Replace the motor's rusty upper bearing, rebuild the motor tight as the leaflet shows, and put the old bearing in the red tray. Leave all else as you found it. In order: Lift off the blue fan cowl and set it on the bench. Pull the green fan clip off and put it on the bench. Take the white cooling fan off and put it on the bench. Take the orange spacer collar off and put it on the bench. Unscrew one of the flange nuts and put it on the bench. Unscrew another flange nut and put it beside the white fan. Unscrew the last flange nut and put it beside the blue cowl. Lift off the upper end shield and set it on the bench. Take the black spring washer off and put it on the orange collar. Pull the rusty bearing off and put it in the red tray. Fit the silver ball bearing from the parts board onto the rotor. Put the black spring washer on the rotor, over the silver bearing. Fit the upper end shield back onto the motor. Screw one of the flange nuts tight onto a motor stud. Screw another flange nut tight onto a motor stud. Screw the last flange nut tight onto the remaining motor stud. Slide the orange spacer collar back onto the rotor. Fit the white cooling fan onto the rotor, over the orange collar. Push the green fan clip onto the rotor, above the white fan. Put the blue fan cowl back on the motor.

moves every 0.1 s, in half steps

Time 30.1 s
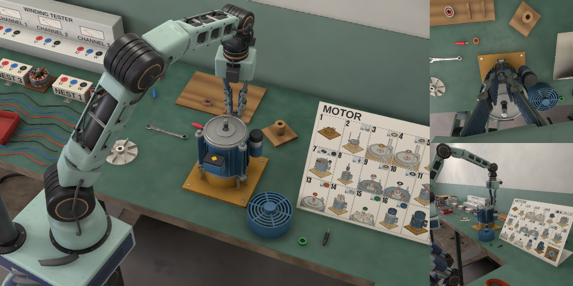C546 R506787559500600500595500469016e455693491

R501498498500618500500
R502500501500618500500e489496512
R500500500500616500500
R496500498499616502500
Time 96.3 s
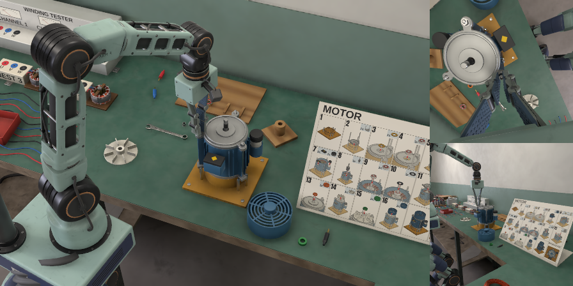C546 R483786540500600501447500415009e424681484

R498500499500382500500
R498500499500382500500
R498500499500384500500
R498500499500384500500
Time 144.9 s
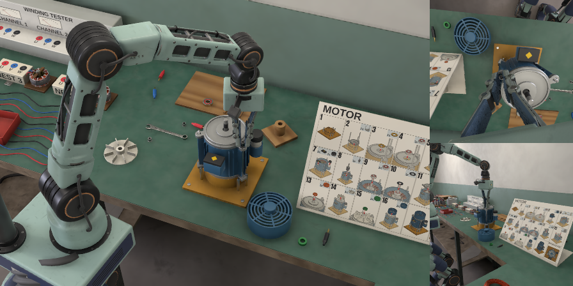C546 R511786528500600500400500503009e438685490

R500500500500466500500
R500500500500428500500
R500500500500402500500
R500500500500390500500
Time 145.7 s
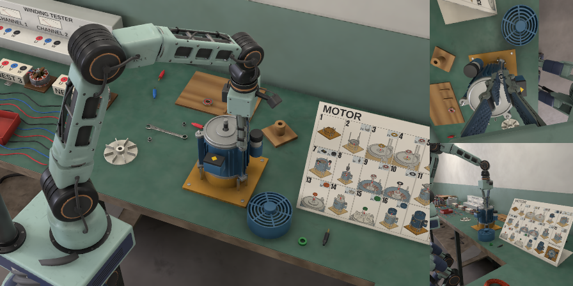C546 R511785528500600500487500401009e439685488

R500500500500382500500e508502486
R500500500500384500500
R500500500500384500500
R500500500500382500500
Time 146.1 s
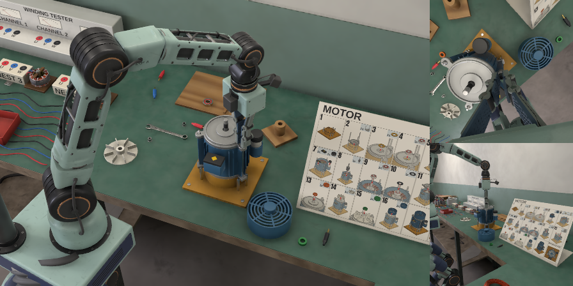C546 R511785528500600500568500427009e440685486

R501500498500384500500
R501500498500384500500
R501500498500382500500
R501500498502382501500
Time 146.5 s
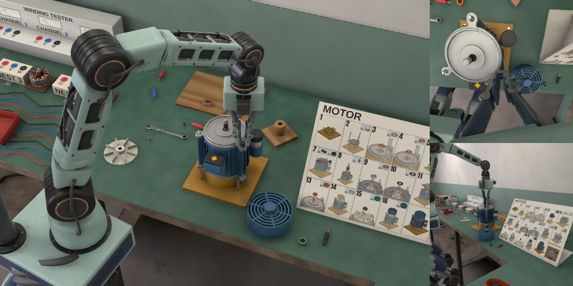C546 R511785528500600500600500507009e441685484

R501500498502382501500
R501500498500384500500
R501500498500396500500
R501500498500418500510
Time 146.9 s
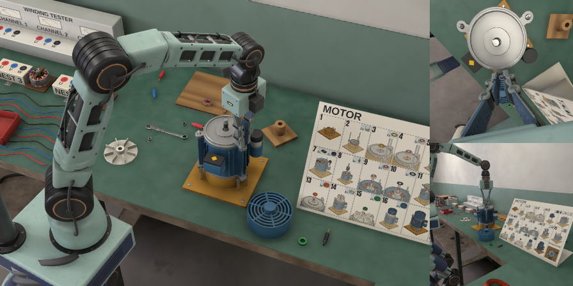C546 R511785528500600500564500577009e442685482

R501500498500452500507
hold
hold
R499500502500506500500
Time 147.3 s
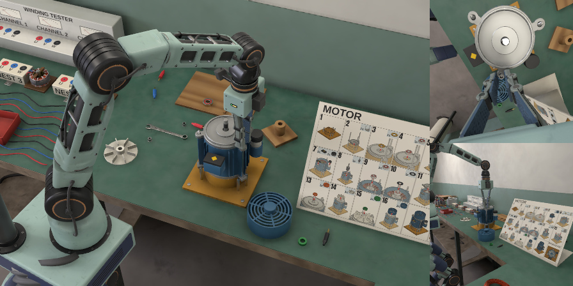C546 R511785528500600500553500585016e443685482

R500500500500534500500
R500500500500564500500
R500500500500590500500
R500500500500604500500
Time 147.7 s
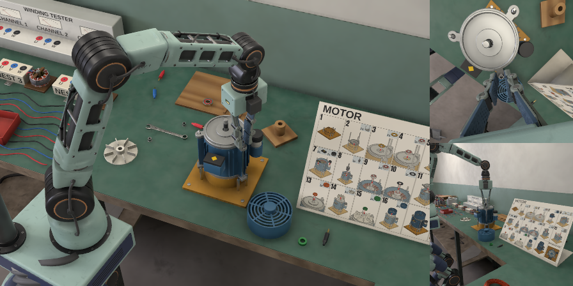C546 R511785528500600501589500546016e442685483

R500500500500612500500e498498504
R500500500500610500500
R500500500500610500500
R499500502500610500500
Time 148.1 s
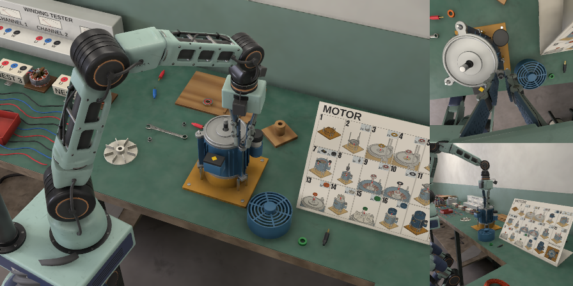C546 R511785528500600501594500465016e441685484

R500500500500612500500
R500500500500614500500
R500498500500610500500
R500498500499612502500
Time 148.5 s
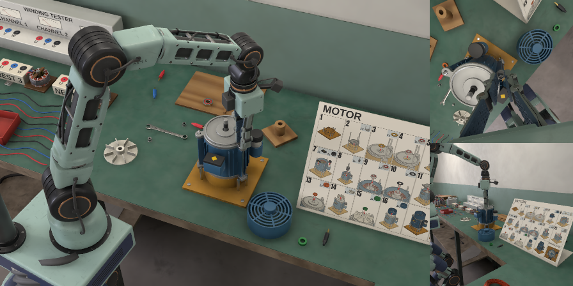C546 R511785528500600501535501406016e440685486

R502500501499610502500
R502502501500610500500
R500500500500598500500
R498500499500580500484
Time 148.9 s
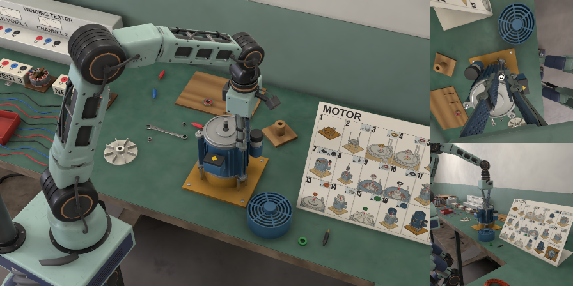C546 R511785528500600501459501409016e439685488

R500500500500546500500
hold
hold
hold
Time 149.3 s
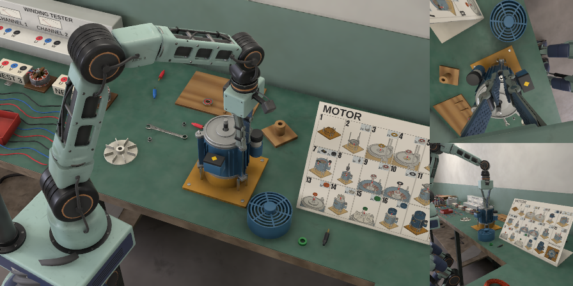C546 R511785528500600501448501415009e439685489

hold
R500500500500494500500
R500500500500468500500
R500500500500436500500
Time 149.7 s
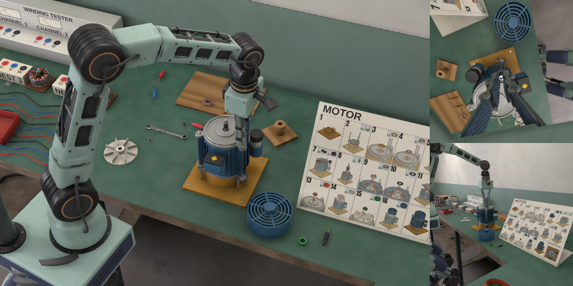C546 R511785528500600501463501407009e439685488

R500500500500412500500
R500500500500398500500
R500500500500392500500e506500485
R498500499500388500500
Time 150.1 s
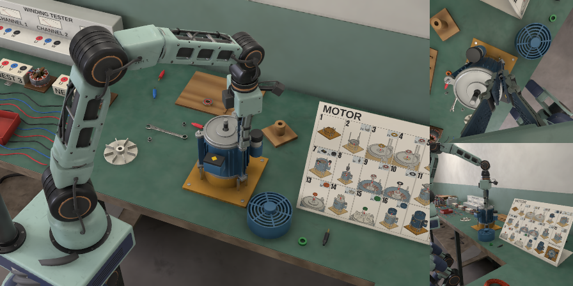C546 R511785528500600501539501408009e440685486

R498500499500390500500
R498500499500390500500
R499500497500388500500
R499500497500390500500
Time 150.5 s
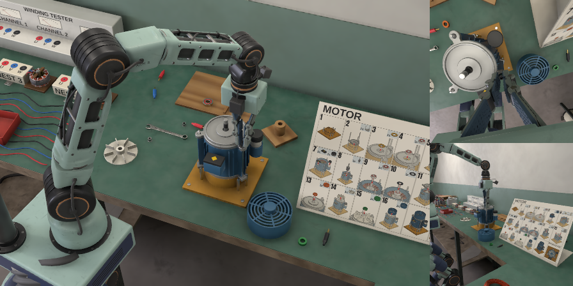C546 R511785528500600500595500468009e441685485

R501500498500390500500
R501500498500390500500
R501500498500390500500
R501500498500394500500
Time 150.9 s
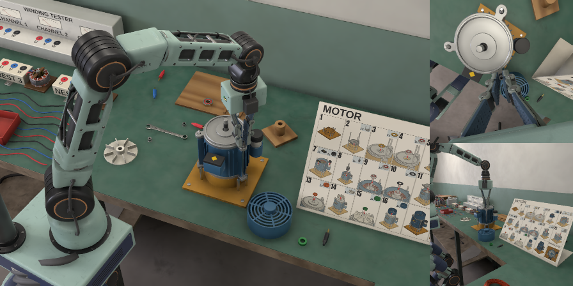C546 R511785528500600500587500549009e442685483

R501500498502406501500
R502498496502422501500
R501496498500454500500
R501494498
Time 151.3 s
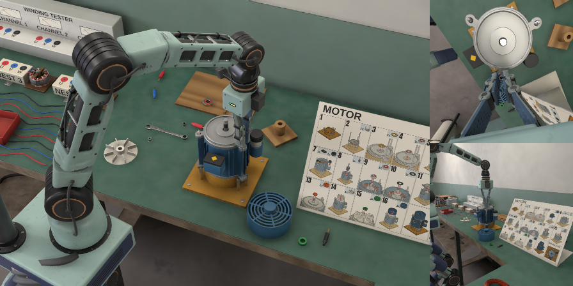C546 R511785528500600500556500583009e442685482

R503496499498498499500
hold
hold
R502484496501506498500
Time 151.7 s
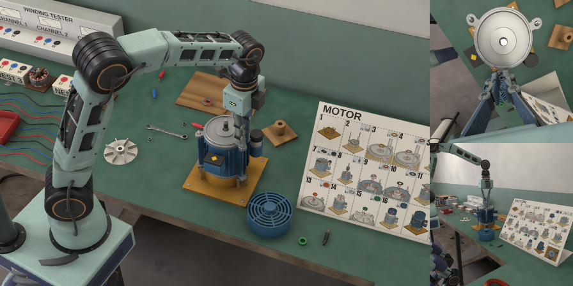C546 R511784528500600500556500583009e443685482

R500472491501518498500
R495474479500550500500
R494488469499582502500
R493500462499598502500
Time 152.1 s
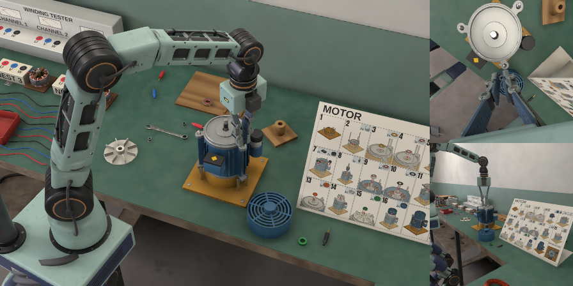C546 R510780523500600500587500549009e438684481

R492506460500600500500
R494512460500600500500
R494518460500600500500
R494528460500602500500
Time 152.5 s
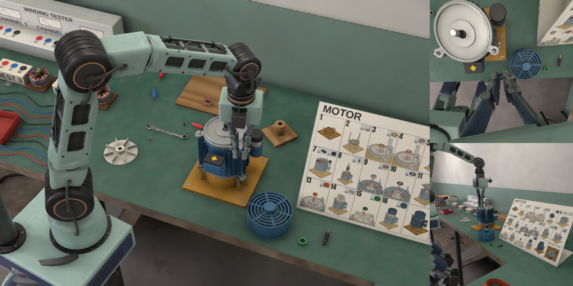C546 R509783514500600501597500475009e434682480

R492536460500600500500
R494550460500600500500
R494566460500598500500
R494588465499590502500e529508497
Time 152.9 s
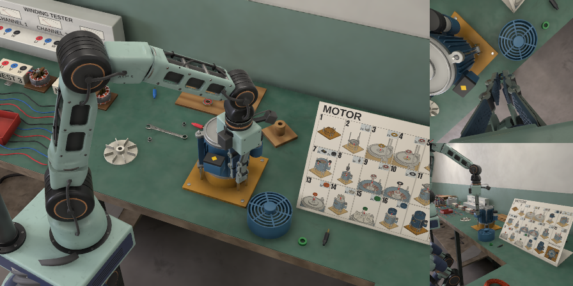C546 R507796505500600501554501416009e434683479

R494604469499578502500e546514499
R497612476498558499500
R497614485499540497500
R498600492501522498500
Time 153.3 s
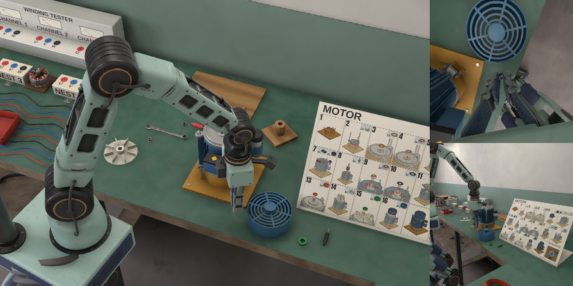C546 R507821500500600500517501401009e447687481

R498586495500510500500
R501558498
R500532500501500498511
R500512500501500498500
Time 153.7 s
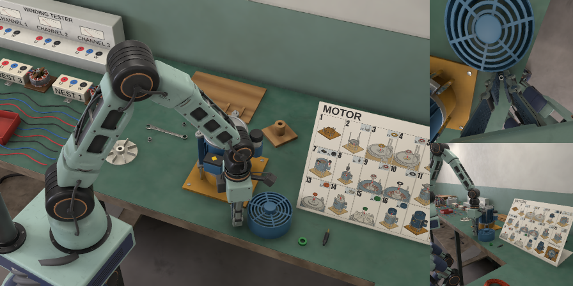C546 R507832500500600501514501401015e456692483

hold
hold
hold
hold
hold
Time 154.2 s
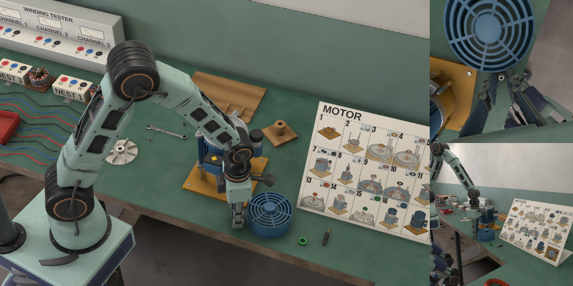C546 R507832500500600501514501401020e456692483

R500482500
R500458500
R500424500
R500398500
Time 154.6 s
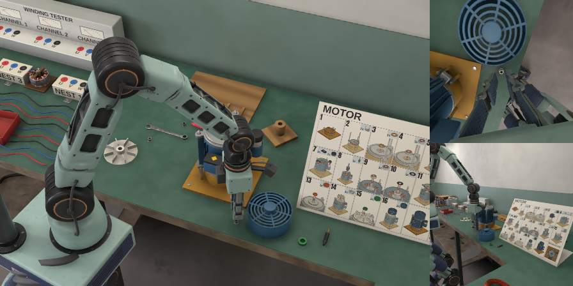C546 R507819500501600501514501401020e449688482

R497384501
R499382502499500502540
R499380506499500502540
R499384515499500502540
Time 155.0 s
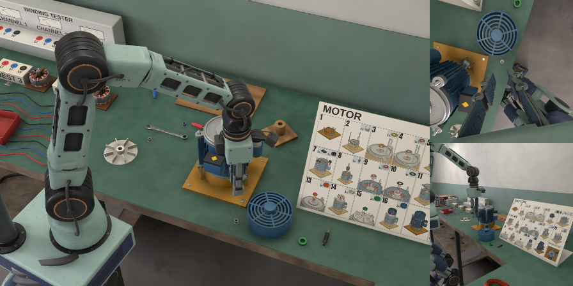C546 R507793501501600501514501401035e433682479

R495390536499500502540
R491402559499500502540
R489434585500500500540
R485464605500500500540
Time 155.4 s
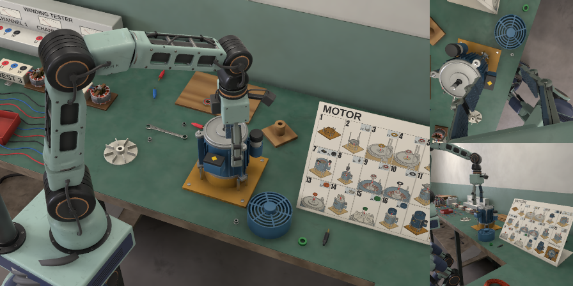C546 R504775516501600501514500401091e427681479

R483486618499500502540
R484498619500500500534
R486504599502500501500
R489510571
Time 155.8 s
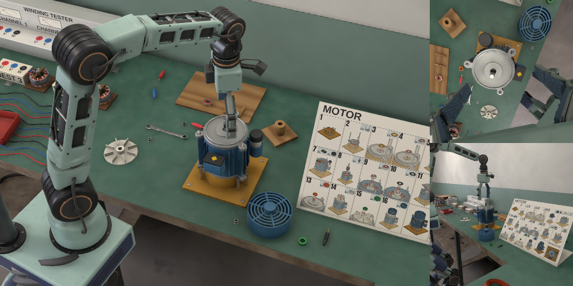C546 R500775539500600500514500401132e433683485

R494534540
R498558517
R501568503
R501564498e521506502
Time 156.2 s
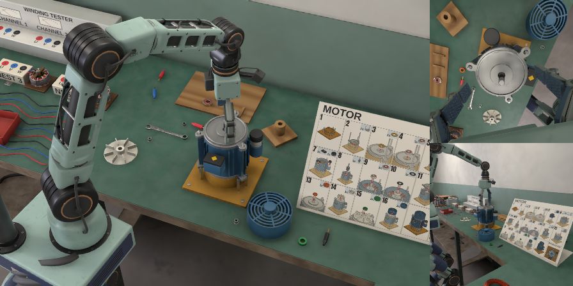C546 R500787542500600500514500401132e437685489

R500550500
R500530500
R500514500
R500504500500500500476
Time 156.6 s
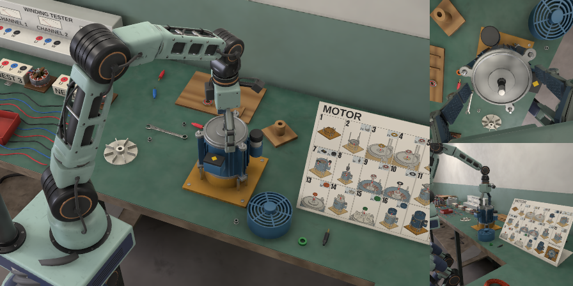C546 R500793542500600501514501401132e440686489

hold
hold
hold
R500500500
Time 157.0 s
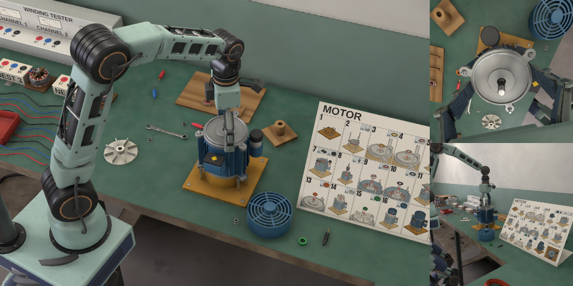C546 R500793542500600500514500401118e441686489

hold
hold
hold
hold
hold
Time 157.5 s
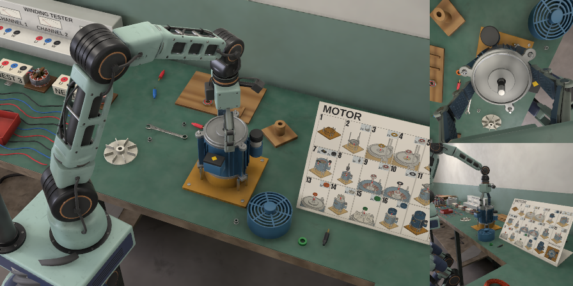C546 R500793542500600500514500401118e440686489

R500480500
R500458500
R500432500
R497420501
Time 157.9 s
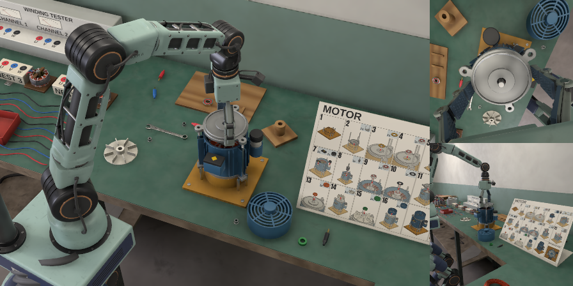C546 R500785542500600501514501401118e438684488

R486432504
R468454508
R436478518
R404492523
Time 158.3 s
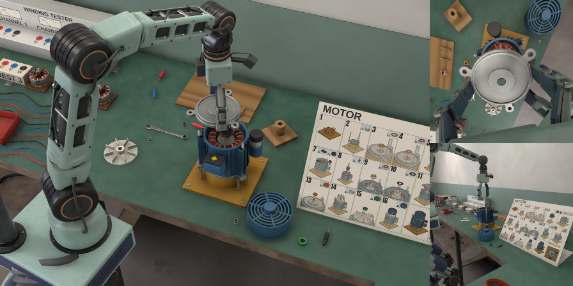C546 R493774544500600501514501401118e431682486

R387500528
R386506530500500500500
R394528529
R405554524
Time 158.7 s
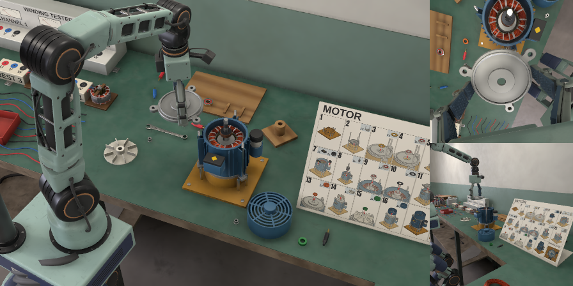C546 R468777550501600500514500401118e419680482

R429582519
R452604513
R477614506
R490618502
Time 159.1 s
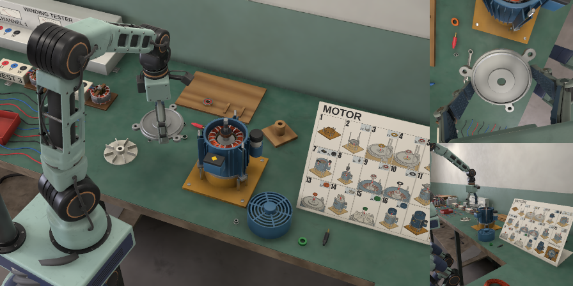C546 R456799553500600500514500401118e423681487

R497616501
R500616500e567528556
R503608499e565534557
R503588499e549532553
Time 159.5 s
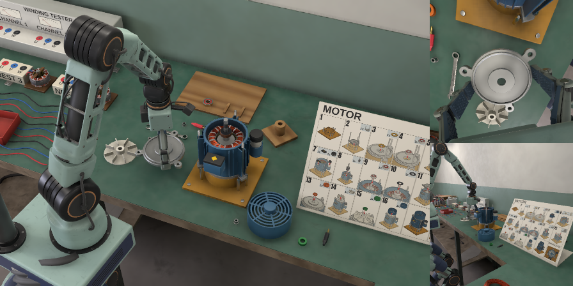C546 R456825553500600500514500401118e437687500

R500558500e529524538
R500534500501500498514e516514522
R501514498
hold
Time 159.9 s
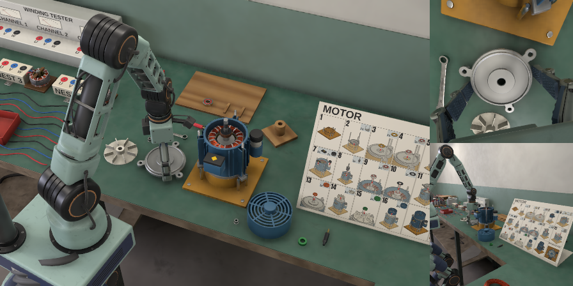C546 R456834553500600501514501401129e442691506

hold
hold
hold
R500480500
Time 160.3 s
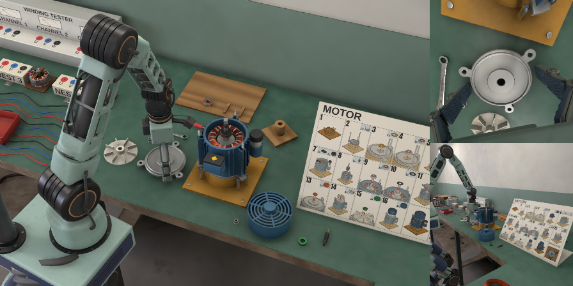C546 R456834553500600501514501401132e442691506

R500456500
R500424500
R500398500
R500380500
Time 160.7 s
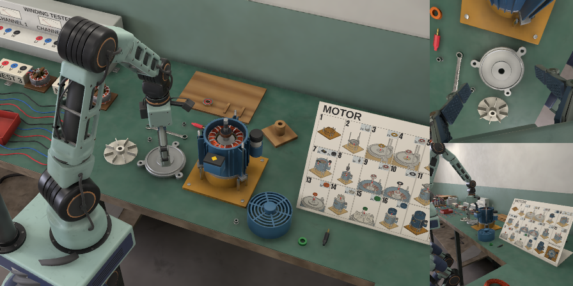C546 R456815553501600501514501401132e433685496

R500380500499500502460
R504378500499500502460
R510380498499498502460
R526384494499494502460
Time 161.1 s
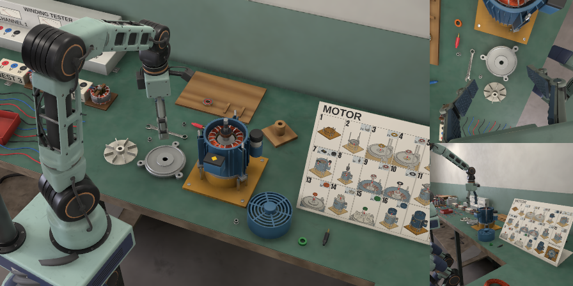C546 R458789553500600501515501401100e420680484

R547392489499492502460
R574418481497488501460
R597442475498484499460
R611474471500482500474
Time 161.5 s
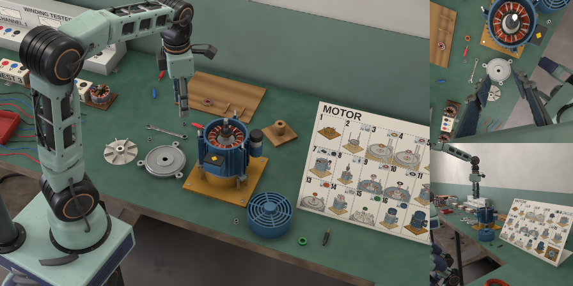C546 R475772549500600501526501403042e420680482

R618492470500480500500
R611502471498482499500
R597504475498484499500
R563520484500488500500
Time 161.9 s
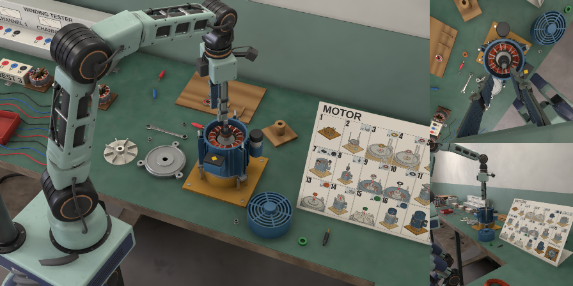C546 R497773543499600501538501408038e432683486

R532542490
R514558496499498497500
R503562499
R497550501
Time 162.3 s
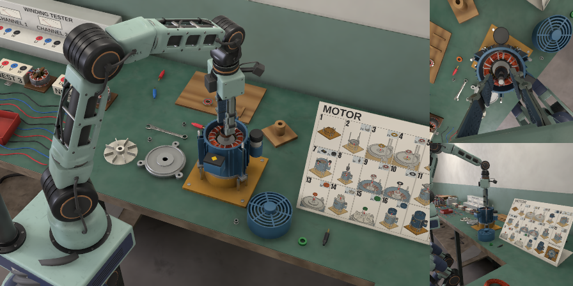C546 R500785542499600500540500408038e438684488

R497530501
R500512500
R500504500
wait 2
R500500500500500500488
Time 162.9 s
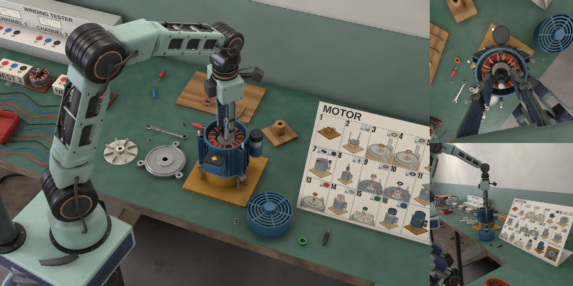C546 R500788542500600500540500408038e438685489

hold
hold
hold
hold
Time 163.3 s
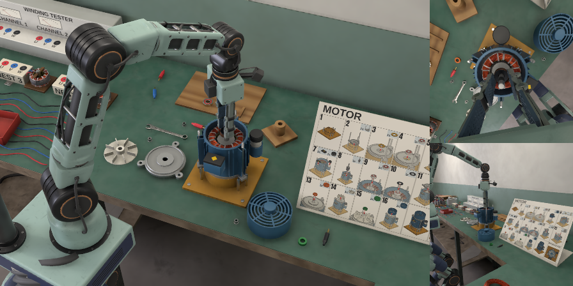C546 R500788542500600500540500408029e438685489

hold
R500500500500500500496
hold
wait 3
R500478500
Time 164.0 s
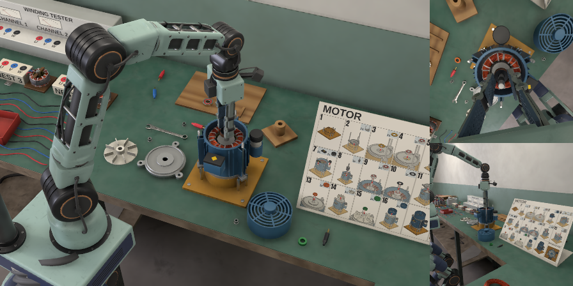C546 R500788542500600500540500408029e438685489

R500454500
R499436502
R500434509
R494450540
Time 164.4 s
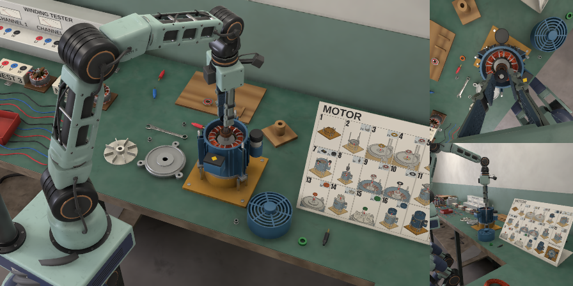C546 R500776543500600500540500408029e435684487

R489478576e526512523
R485504605
R483522618
R482544615
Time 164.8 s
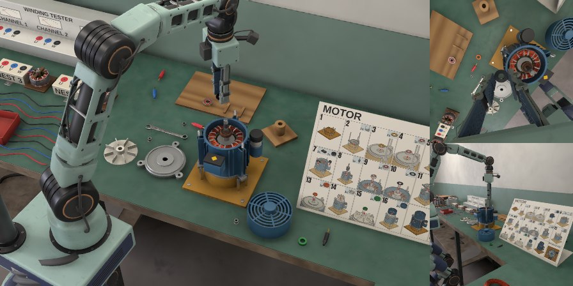C546 R496775563499600499540500408029e443688497

R486568603
R490592583
R492608562
R494620540
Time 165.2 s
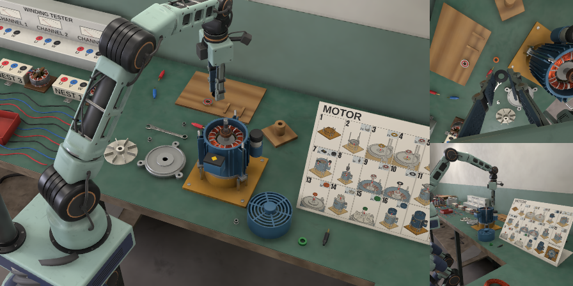C546 R493793582499600499540500408029e451697511

R498618521
R498594508
R499564502
R500530500
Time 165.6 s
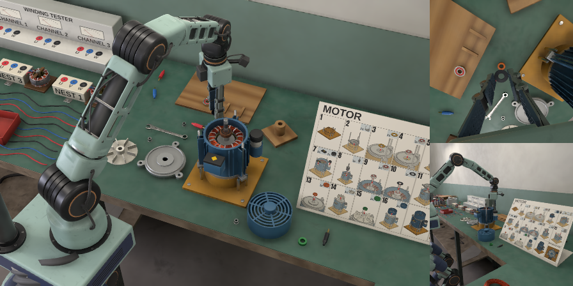C546 R493814586499600500540500408029e455704517

hold
R501500498
hold
hold
hold
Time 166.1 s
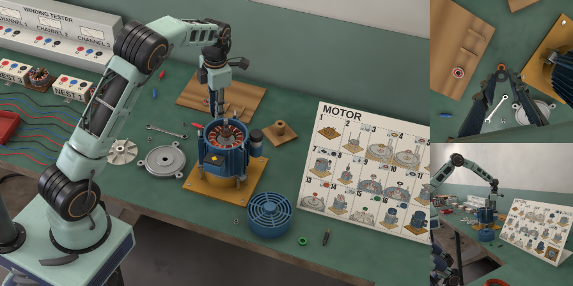C546 R493815585500600500540501408029e456704517

R500518500e509506500
R500540500e515514506
R500560500e516522513
R498566499
